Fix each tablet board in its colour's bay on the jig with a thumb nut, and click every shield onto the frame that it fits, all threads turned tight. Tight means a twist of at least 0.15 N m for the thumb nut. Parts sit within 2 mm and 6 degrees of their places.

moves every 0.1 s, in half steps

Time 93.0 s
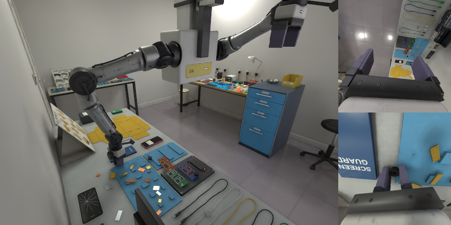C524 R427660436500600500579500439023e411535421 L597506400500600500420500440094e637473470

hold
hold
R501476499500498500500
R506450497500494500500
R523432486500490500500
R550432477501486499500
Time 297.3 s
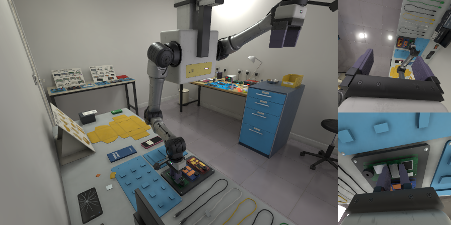C524 R508655407500600500439500579023e475606482 L597506400500600500420500440094e637473470

hold
hold
hold
hold
hold
hold
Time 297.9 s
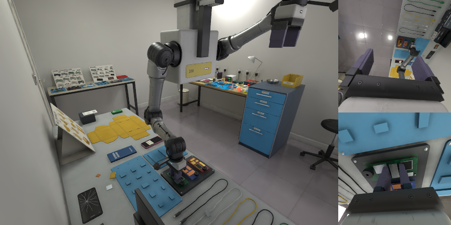C524 R508655407500600500439500579023e475606482 L597506400500600500420500440094e637473470

R500496500
R500492500500500500483
R500492500
hold
hold
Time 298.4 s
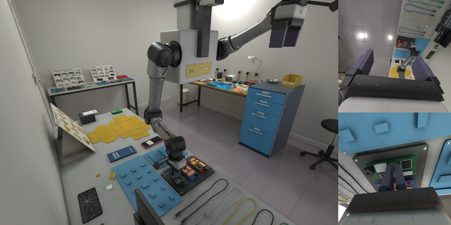C524 R508654407499600500439500579004e475606482 L597506400500600500420500440094e637473470

hold
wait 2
R500504500
R500508500
R501510501
R501508501
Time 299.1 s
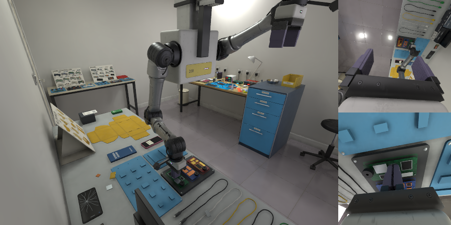C524 R508655407499600500439500579002e475606483 L597506400500600500420500440094e637473470

R500510500
R500512500
R500512500
hold
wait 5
R501490501501494501500
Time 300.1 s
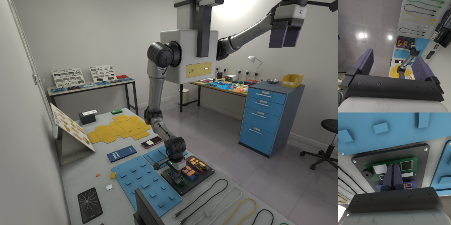C524 R508655407500600500439500579002e475606482 L597506400500600500420500440094e637473470

R504470496503486503540
R520458469506470503540
R539460440508456503540
R557476418510446504540
R567490408513444504540
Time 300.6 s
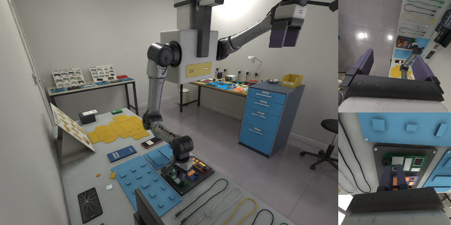C524 R515647397496600505418494557017e475608465 L597506400500600500420500440094e637473470

R567498405513444504533
R567498402513444502500
R567498402514446500500
R567500405514446500500
R561502414513448499500
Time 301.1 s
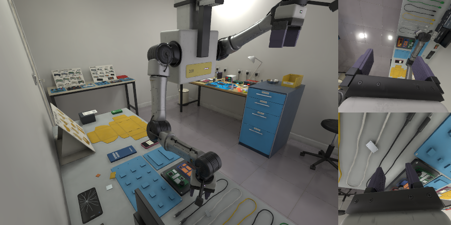C524 R533647372488598514401487509050e489602431 L597506400500600500420500440094e637473470

R549506430513452499500
R529512458511464497500
R512516483509476497500
R501514499503486497500
hold
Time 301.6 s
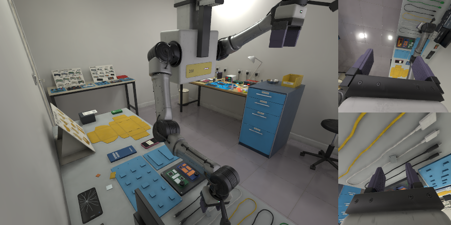C524 R540650362485597518403489478050e497595418 L597506400500600500420500440094e637473470

hold
R500500500
hold
hold
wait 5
R499510499499496496476
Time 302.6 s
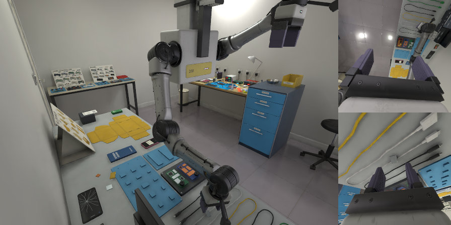C524 R540650362486597518403490478050e497595418 L597506400500600500420500440094e637473470

R497520500496490493500
R496518501497492494500
hold
hold
hold
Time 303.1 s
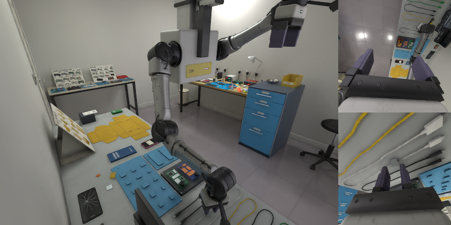C524 R539653362488598516404493474026e495596419 L597506400500600500420500440094e637473470

hold
hold
hold
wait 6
R499518501
R497536503499500499500
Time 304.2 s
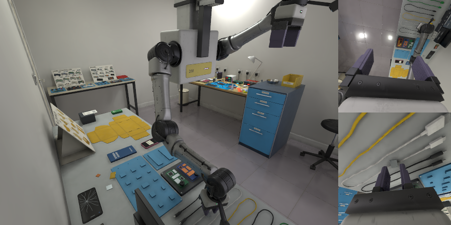C524 R539655362488598516404493474026e496596419 L597506400500600500420500440094e637473470

R497538506
R497526506
R499514501
R499506499
hold
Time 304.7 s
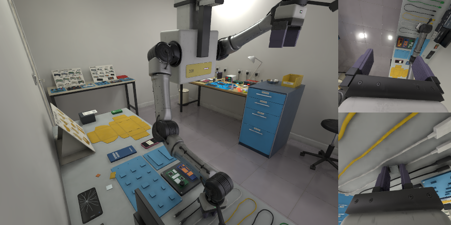C524 R539660363489598515404493474026e496596420 L597506400500600500420500440094e637473470

R499502499500500500500
R499502499500500500482
hold
hold
hold
hold
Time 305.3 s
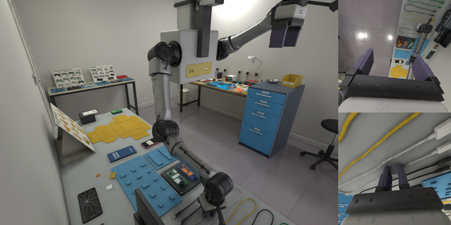C524 R539660363489598515404494474018e496596420 L598506400500600500420500440094e637473470

hold
R499502501
hold
hold
hold
R499482501500498500500
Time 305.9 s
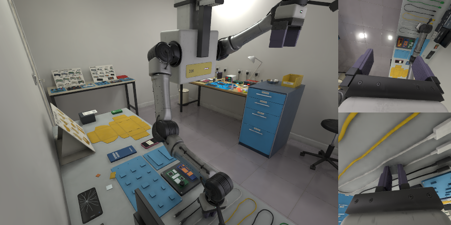C524 R539660363489598515404494474017e496596420 L598506400500600500420500440094e637473470

R497460503500496500500
R490438515497492497500
R481434535497486494500
R463458566496482493500
R450484590495480491500
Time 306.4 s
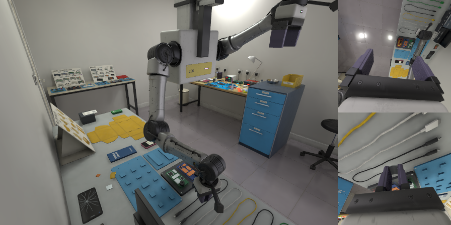C524 R533647372492599510407496463017e485600426 L598506400500600500420500440094e637473470

R443500602495478491500e395516579
R443502602495478491500
R443502596493478493500
R447502595493480493500
R455506583494482494500
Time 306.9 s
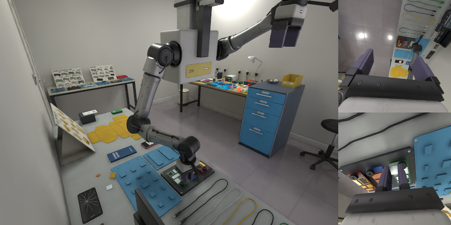C524 R519647398498600503415499447017e459601447 L597506400500600500420500440094e637473470

R463510563494484494500
R479518536496486496500
R491524517497490497500
R499520504499494499500
hold
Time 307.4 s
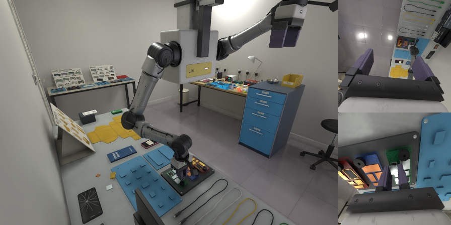C524 R515652405500600500421500439017e450599455 L598506400500600500420500440094e637473470

hold
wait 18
R499504501497500497500
R497508506496498496500
R497514506
R500516503499500499500
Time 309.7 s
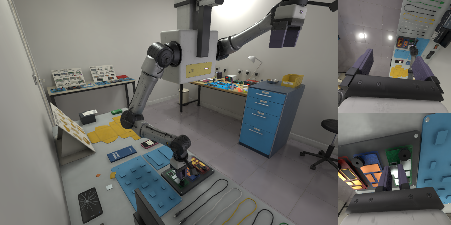C524 R514653405502600498421500438017e449598456 L597506400500600500420500440094e637473470

R501512499
R500508500500500500510
R500504500500500500506
R500502500
hold
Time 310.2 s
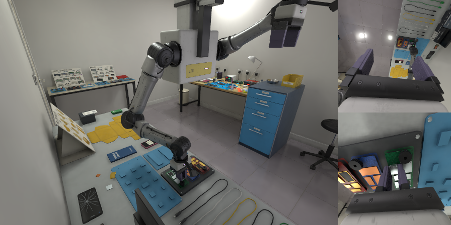C524 R515655405503600498421501438017e449598456 L597506400500600500420500440094e637473470

hold
hold
hold
hold
hold
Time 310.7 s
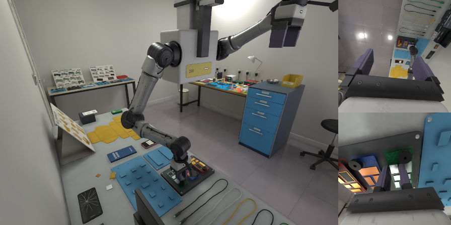C524 R515655405503600498421501439023e449598456 L597506400500600500420500440094e637473470

hold
hold
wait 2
R500496500
R500492500
R500492500
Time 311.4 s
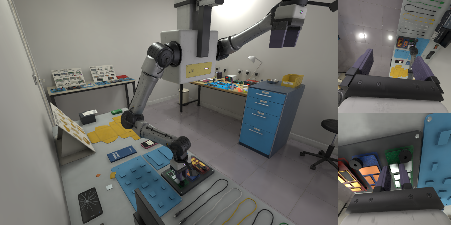C524 R515654405503600498421501438023e449598456 L597506400500600500420500440094e637473470

hold
hold
R501500499500500500483
hold
hold
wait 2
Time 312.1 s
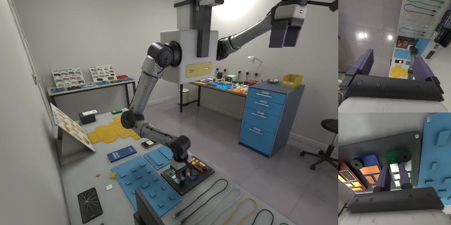C524 R515654405503600498421501439023e449598456 L597506400500600500420500440094e637473470

hold
hold
hold
hold
hold
